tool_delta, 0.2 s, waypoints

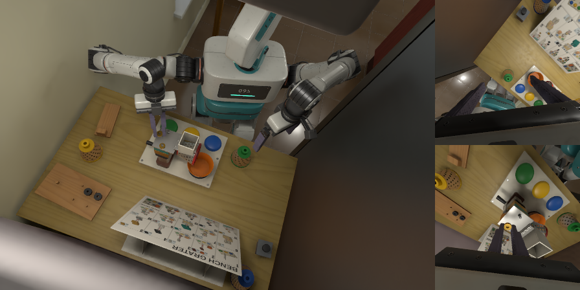R -92 936 456, 6 95 -31, 98 0 19, 20. L 293 812 397, 0 100 0, -85 0 -52, 128. Base. Camera 1171, 12 91 40, 99 -13 0

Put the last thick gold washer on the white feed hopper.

R516527497499501499491 L500500500 B500500500
